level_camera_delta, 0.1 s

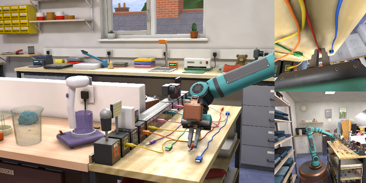R 196 447 1233, -26 71 -66, 93 -1 -38, 11. Base. Camera 471, 0 19 98, 100 3 0

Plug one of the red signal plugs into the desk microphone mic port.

R483456476500515501489
